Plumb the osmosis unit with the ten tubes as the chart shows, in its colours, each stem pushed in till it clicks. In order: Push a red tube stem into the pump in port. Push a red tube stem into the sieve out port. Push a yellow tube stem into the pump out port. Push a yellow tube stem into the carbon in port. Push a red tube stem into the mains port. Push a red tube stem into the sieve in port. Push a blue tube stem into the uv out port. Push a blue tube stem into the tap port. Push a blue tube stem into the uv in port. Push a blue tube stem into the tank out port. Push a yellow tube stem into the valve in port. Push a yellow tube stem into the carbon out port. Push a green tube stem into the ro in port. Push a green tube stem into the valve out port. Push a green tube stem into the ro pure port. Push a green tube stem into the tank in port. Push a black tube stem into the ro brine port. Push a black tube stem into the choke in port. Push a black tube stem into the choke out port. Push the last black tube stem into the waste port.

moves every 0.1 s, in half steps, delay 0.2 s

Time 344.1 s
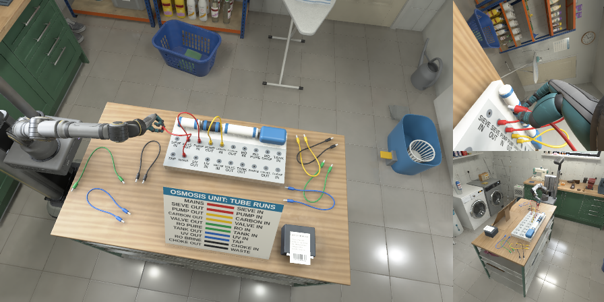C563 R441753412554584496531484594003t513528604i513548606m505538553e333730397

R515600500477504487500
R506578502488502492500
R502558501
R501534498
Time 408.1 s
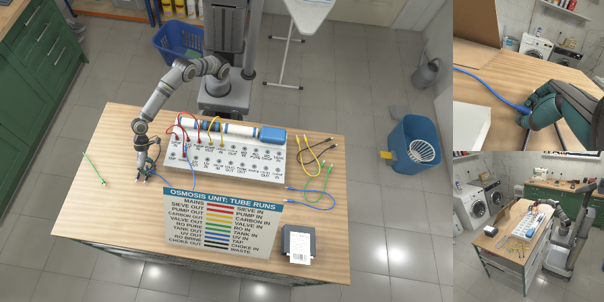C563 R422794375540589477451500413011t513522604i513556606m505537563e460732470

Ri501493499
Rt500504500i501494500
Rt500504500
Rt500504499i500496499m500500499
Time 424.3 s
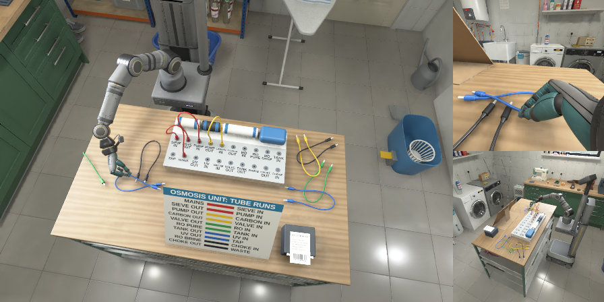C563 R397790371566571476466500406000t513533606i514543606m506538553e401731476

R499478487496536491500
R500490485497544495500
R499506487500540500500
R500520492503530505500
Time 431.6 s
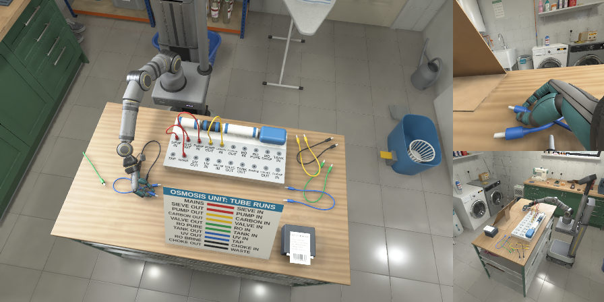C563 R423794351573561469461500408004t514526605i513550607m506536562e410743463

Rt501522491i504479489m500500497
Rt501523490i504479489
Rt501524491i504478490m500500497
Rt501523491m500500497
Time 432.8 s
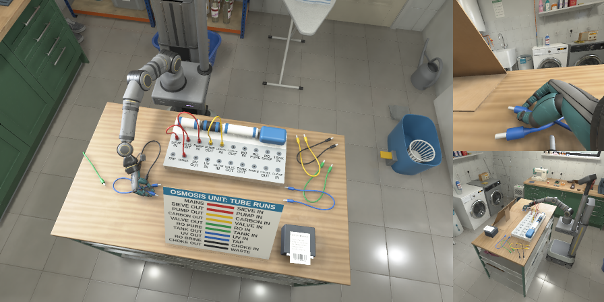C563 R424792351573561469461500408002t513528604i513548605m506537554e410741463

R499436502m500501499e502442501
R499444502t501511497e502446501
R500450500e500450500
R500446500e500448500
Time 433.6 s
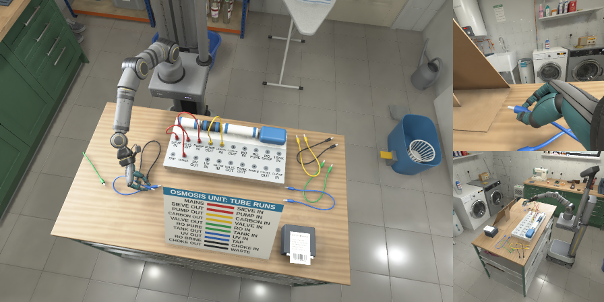C563 R423773351573561469461500408004t513527605i514548605m506538553e410722463

hold
hold
hold
hold
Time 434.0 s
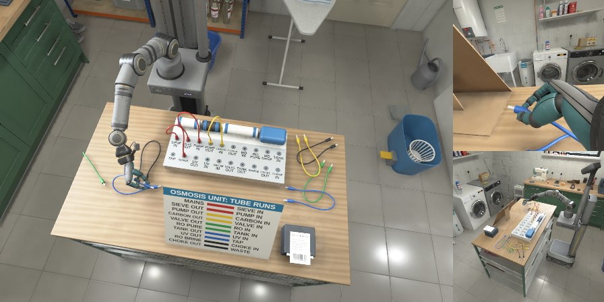C563 R424770351573561469461500408004t513527605i514548605m506538553e410718463

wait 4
Re491504504
Re479508507
Rt502512496e471512508
Re471514508
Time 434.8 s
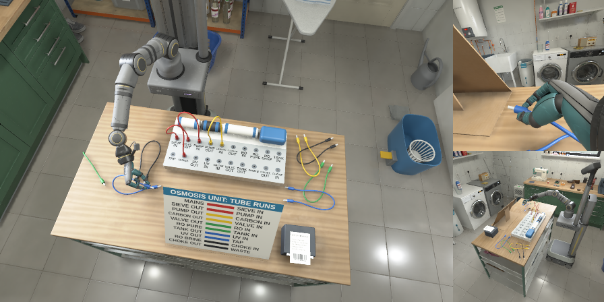C563 R424770351573561469461500408004t513527605i514548605m506538553e408718464

Re471516508
R500492500e475514507
R498472499
R498446501498500499500
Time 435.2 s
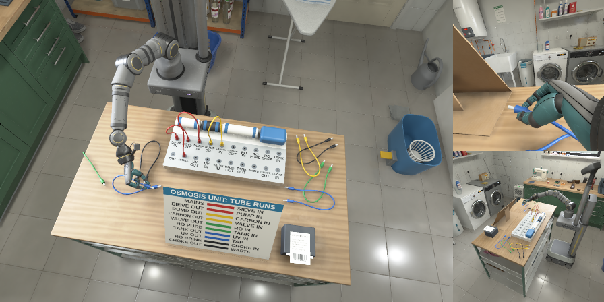C563 R424770351573562469461500408003t514527604i514549605m506538553e403721465

R495416503495500495500
R491396510491502487500
R486382519482506474500
R485378529474510466500
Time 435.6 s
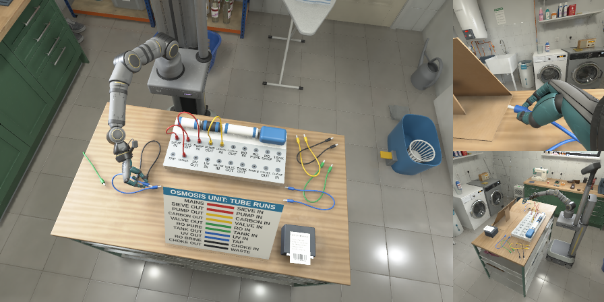C563 R423760351574560468461499408003t514527604i514549605m506538553e403716467

R486378535471512463500
R486376535472512465500t502513496i502487496
R485376531477512471500t502516494i502485494
R482374526480512474500t502518494i502483493
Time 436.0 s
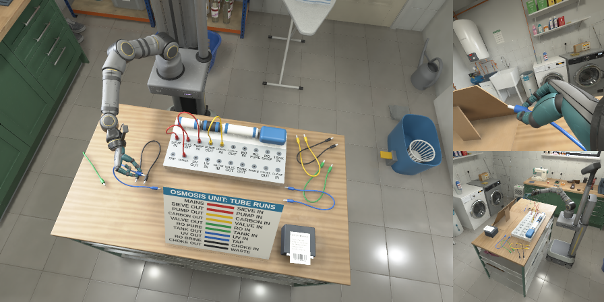C563 R421738355581539456455494411003t514527604i514549605m506538553e394711478

R480374519483514479500t502520492i503481491
R479372517487516482500t502513496i502487496
R479374515492520485500t502512496i502489496
R480372513495522488500t501511497i501490497
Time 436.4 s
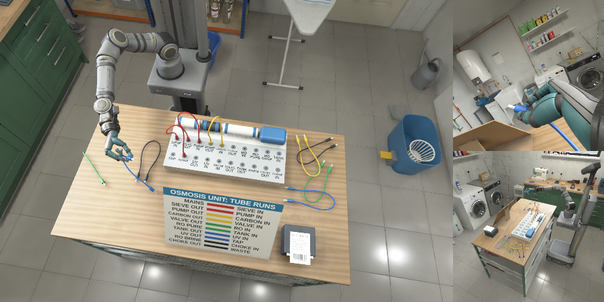C563 R418715359581521446446492416003t514528604i513548605m506538553e392706486

R482372513498522491500i502489496
R490380520500524494500
R515412542502526494500t501512496i502488495
R541460561505528497500t501515495i502486495
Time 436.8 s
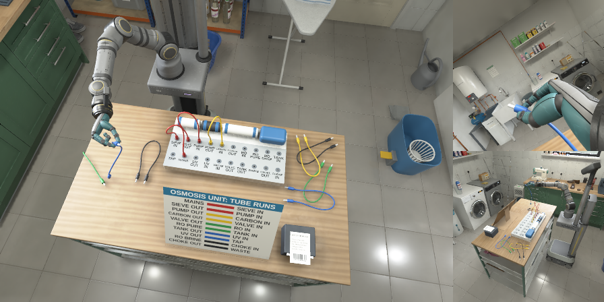C563 R414693361575514435436494424003t514527605i513549606m506538553e403694490

R561522569509528498500t501512496i502488496
R567566563510528501500t501514495i502486495e525470572
R562586551510526503500t501516494i503483493e514482552
R551578541510522503500t502518493i504481492e520486533
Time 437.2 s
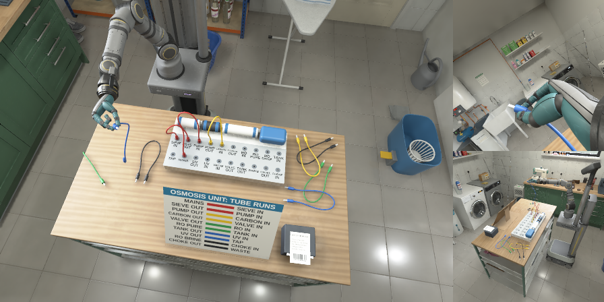C563 R420687371563515424424497436003t514528604i513549606m506538553e412684504

R539560530508518502500t502520492i504479491e526488520
R528546520506512502500t502522491i505477489e524492511
R516526511504506501500e517496505
Rt501515494i503484493e508498502
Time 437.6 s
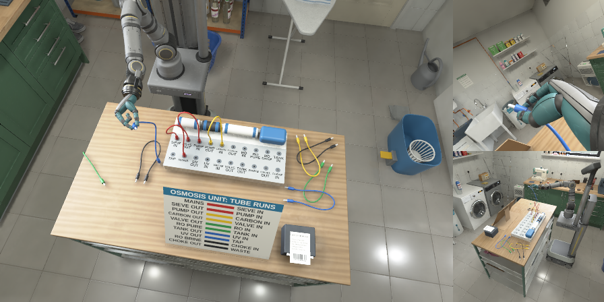C563 R429700378552519417415499447002t515528604i513548606m506538553e415682508

Rt500510497i502489496
R498500499
hold
hold
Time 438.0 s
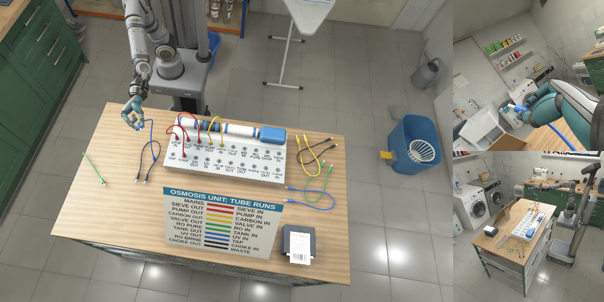C563 R430702379551521416415500448003t514527604i513549606m506538553e416682508

hold
hold
R496500501 B500501500
R494500500 B500502500
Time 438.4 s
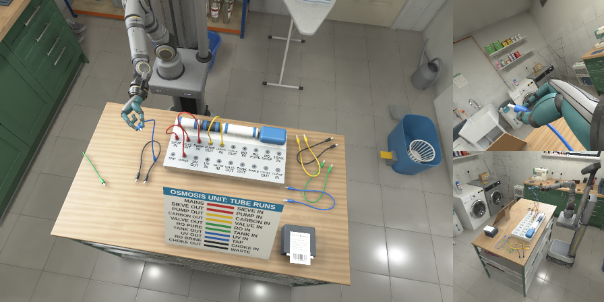C563 R430703379551521416415500448003t514527604i513548606m506538553e416682508

R492500500 B500503500
R492498500 B500504500
R489498501 B500505500
R487500501 B500506500
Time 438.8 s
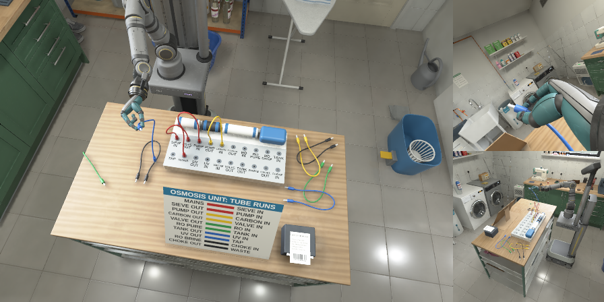C563 R430703379551521416415500448003t514527604i513548606m506538553e416682509

R487500502 B500506500
R485500502 B500507500
R483498501 B500507500
R481500501 B500508500
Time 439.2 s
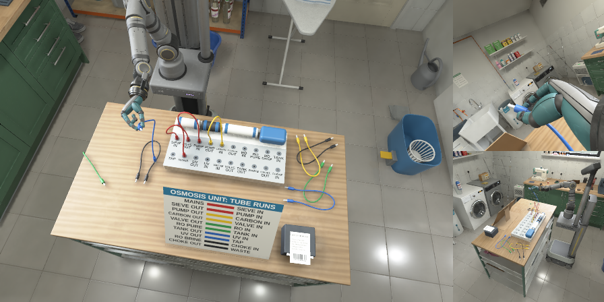C563 R430702379551521416415500448003t514527604i513548606m506538553e417682509

R479500502 B500509500
R476500504500502500500 B500510500
R479500502 B500510499
R477500502 B500510499
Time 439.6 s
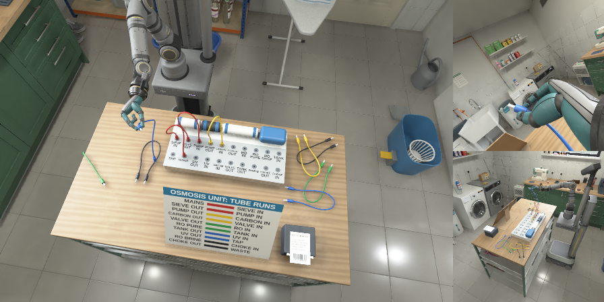C563 R430703379551521416415500448003t514527604i513548606m506538553e419683509

R474500503 B500511500
R472500504 B500512500
R474500505 B500513500
R470500504 B500514500
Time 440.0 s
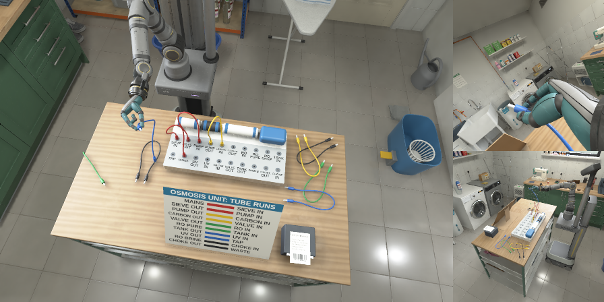C563 R430703379550521416414500449003t514527604i513548606m506538553e421683509

R470498504 B500514500
R468498503 B500514500
R465500505 B500514500
R465500505 B500515500
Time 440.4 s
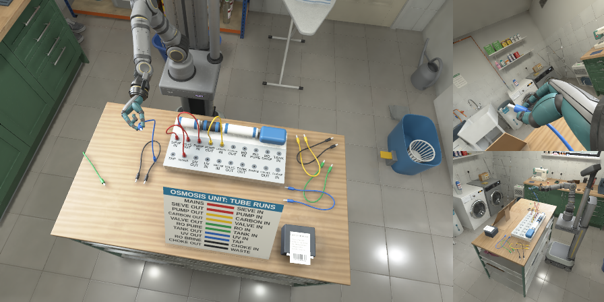C563 R430702379550521416414500449003t514527604i513548606m506538553e424684510

R465500505 B500516499
R465500505 B500517499
R463500504 B500517500
R463500504 B500517500
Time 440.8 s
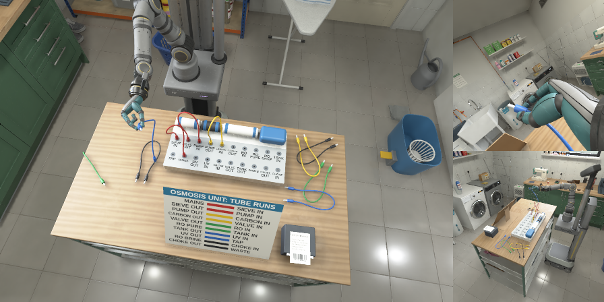C563 R430702379550521416414500449003t514527604i513548606m506538553e427686510

R461500506 B500517500
R459500505 B500518500
R459500505 B500518500
R459498505 B501518499
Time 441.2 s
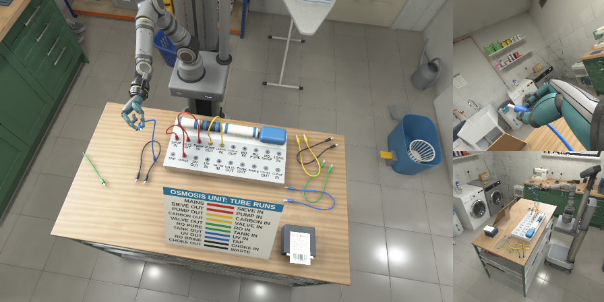C563 R430703379550521416414500449003t514527604i513548606m506538553e431687510

R461500506 B501518499
R459500507 B500519500
R459500507 B500519500
R458498509 B500519500
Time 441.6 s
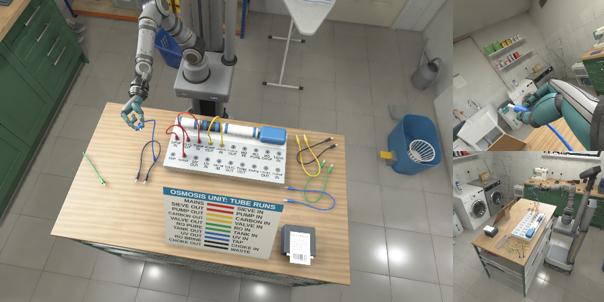C563 R430703379550521416414500449003t514527604i513548606m506538553e436688510

R457500504 B500519500
R457500504 B500519500
R457500506 B500519499
R457500506t499511496 B500519499
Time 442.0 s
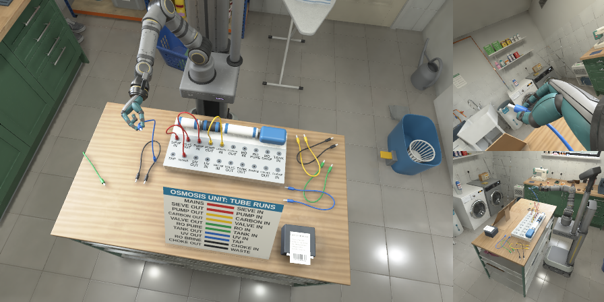C563 R430702379550521416414500449003t514527604i513548606m506538553e441690510

R457500506 B500520500
R459500507 B500520500
R459500505 B500519500
R457500504 B500519499
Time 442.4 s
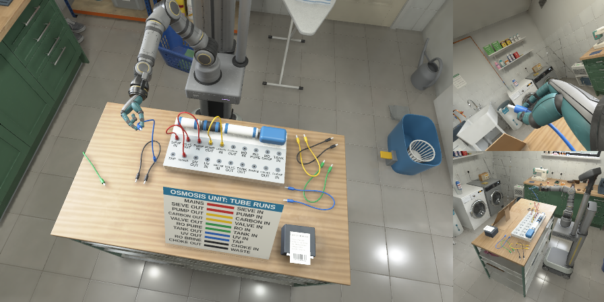C563 R430702379550520416414500449003t513527604i513548606m506538553e446691509

R457500504 B500519500
R459500505 B500519500
R461498506 B500519500
R459500507 B500519499
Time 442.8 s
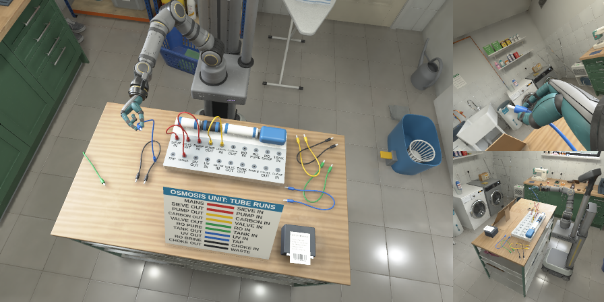C563 R430702379550521416414500449003t512527604i513548606m506538553e452693507

R461500506 B500518500
R461500506t502511497 B500518500
R459500505 B500518500
R461500506 B500518499
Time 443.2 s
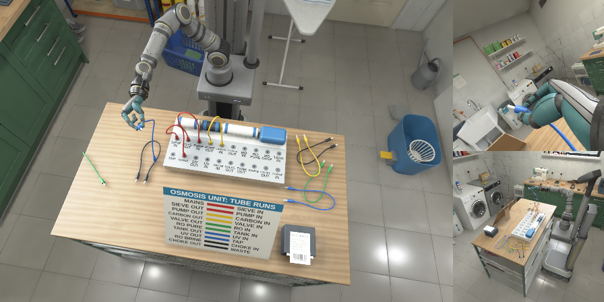C563 R430703379550520416414500449003t513527604i513548606m506538553e457694506

R463500504 B500517500
R463500506 B500516500
R463498506 B500516500
R465500507 B500516499
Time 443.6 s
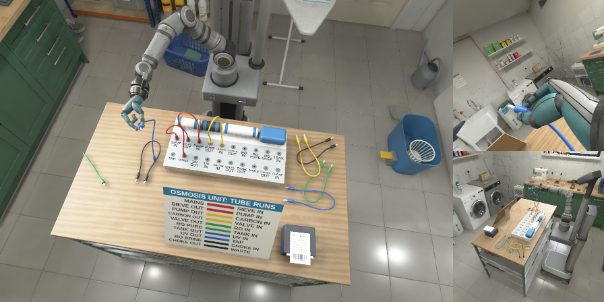C563 R430703379550520416414500449003t513527604i513548606m506538553e462696503

R468500503 B500516500
R468500503 B500515500
R468498503 B500514500
R470500504 B500514499
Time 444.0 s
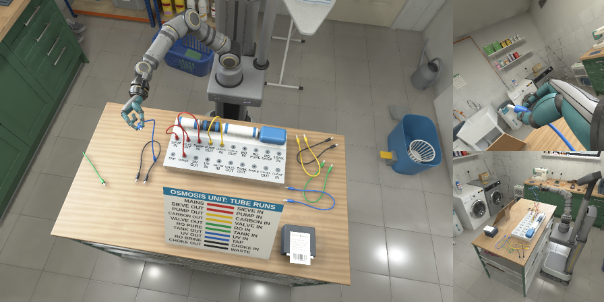C563 R430703379550520416414500449003t513527604i513548606m506538553e467698501

R472500504 B500513500
R472500504 B500513500
R474500505 B500512500
R474498503 B500512499
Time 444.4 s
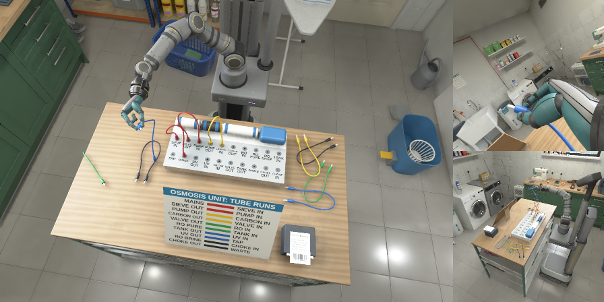C563 R430703379550520416414500449003t513527604i513548606m506538553e471699499

R477500502 B500511500
R477500502 B500510500
R479500502 B500509500
R480500503 B500509500
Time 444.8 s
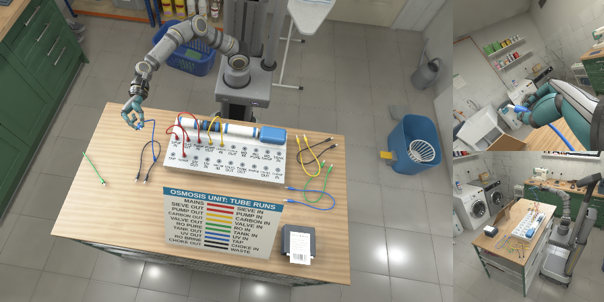C563 R430703379550520416414499449003t513527604i513548606m506538553e474701497

R482498503 B500509500
R485498502 B500508500
R485500502 B501507500
R485502502 B500506500
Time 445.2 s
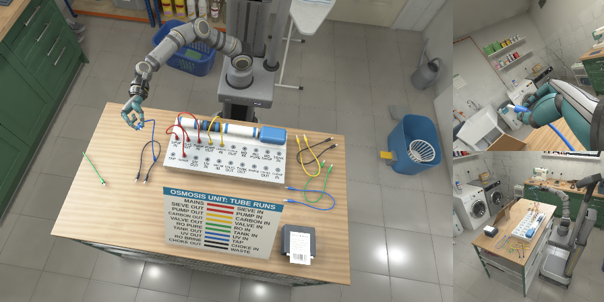C563 R430702379550520416414499449003t513527604i513548606m506538553e476702495

R487500501 B500505500
R491498502 B500504500
R491498502 B500504500
R492500498 B500503500
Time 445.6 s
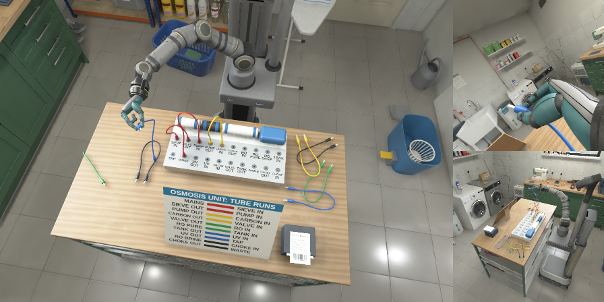C563 R430702379550520416414499449003t513527604i513548606m506538553e478703494

R496500499 B500503500
R496500499
R498500499
hold
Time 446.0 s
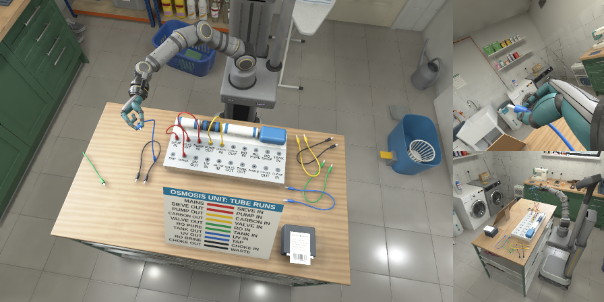C563 R430703379550520416414500449003t513527604i513548606m506538553e478704493

hold
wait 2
R500520500
R500544500502500501500
R500570500511500505500
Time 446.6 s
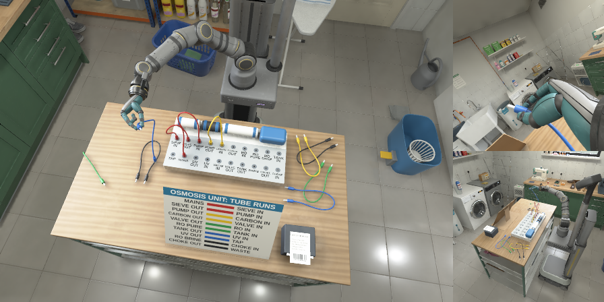C563 R430702379550520416414499449003t513527604i513548606m506538553e478704493

R501580498523500513500
R504582495538500521500
R505576495549502526500t502512496
R509570496554502528500t502515496i502486495
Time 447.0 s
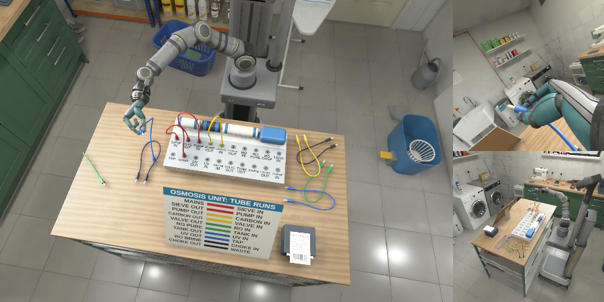C563 R430715379548529418414500449003t513527604i513548606m506538553e478704493

R513566498558502529500t503517494i503484493
R521566500558502529500t502519493i503482492
R529564500558502531500t503520492i504479491
R539560503558502531500t502522491i501477489
